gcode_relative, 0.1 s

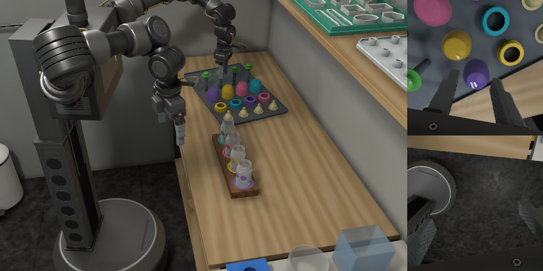R 394 -361 1180, 0 1 -100, 53 -85 0, 110. L 539 401 948, 0 0 -100, -31 -95 0, 42. Base. Camera 532 -1271 1855, -4 79 -61, 100 5 1

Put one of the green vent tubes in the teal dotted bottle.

T1 G91 G1 X0.0 Y0.3 Z0.1
T2 G91 G1 X-2.3 Y23.4 Z-1.6
